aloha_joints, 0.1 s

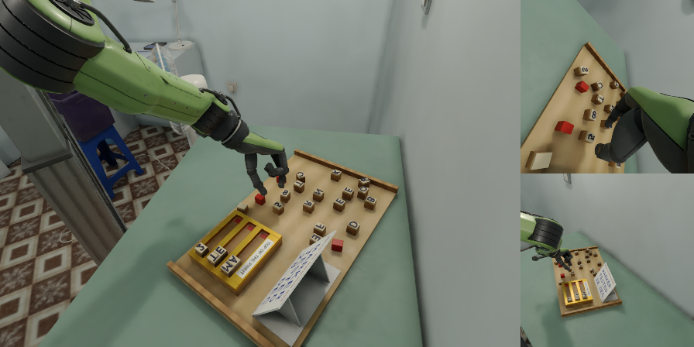R joints -50 77 114 -47 58, 306 -495 902, -9 -48 -87, 99 -1 -10, 18, tips 15 23 124, 15 70 125, 7 44 74, -10 40 66. Torso joints 815. Base. Camera 46 -919 1361, 37 67 -64, 84 -54 -8
[-0.866, 1.336, 1.988, -0.825, 1.007, 0.19, 0.015, 0.023, 0.124, 0.015, 0.070, 0.125, 0.007, 0.044, 0.074, -0.010, 0.040, 0.066, 0.815, 0.000, 0.000, 0.000]

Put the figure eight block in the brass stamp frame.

[-0.822, 1.303, 1.914, -0.627, 0.832, 0.19, 0.016, 0.023, 0.124, 0.015, 0.070, 0.125, 0.006, 0.044, 0.074, -0.010, 0.040, 0.066, 0.815, 0.000, 0.000, 0.000]
